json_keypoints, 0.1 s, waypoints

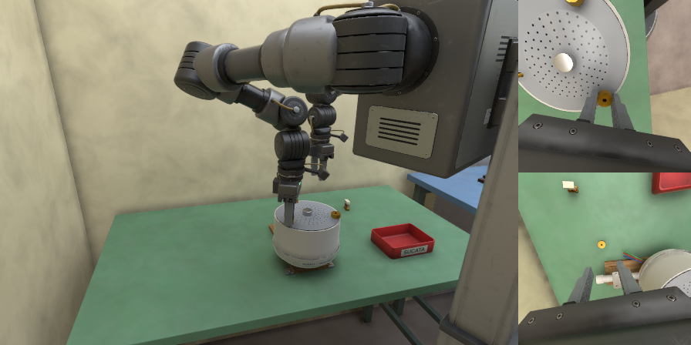R 478 -141 199, 0 0 -100, -95 31 0, 42. L 334 138 178, 0 0 -100, -61 79 0, 24. Base. Camera -210 676 596, 73 -58 -35, -62 -78 0
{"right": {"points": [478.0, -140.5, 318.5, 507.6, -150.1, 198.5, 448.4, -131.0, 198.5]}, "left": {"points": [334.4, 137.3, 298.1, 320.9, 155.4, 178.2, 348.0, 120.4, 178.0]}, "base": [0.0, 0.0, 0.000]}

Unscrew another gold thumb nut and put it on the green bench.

{"right": {"points": [478.4, -140.5, 318.3, 508.0, -150.1, 198.3, 448.9, -131.0, 198.3]}, "left": {"points": [335.2, 137.6, 298.4, 324.9, 139.7, 178.4, 344.6, 136.4, 178.3]}, "base": [0.4, 0.0, 0.001]}
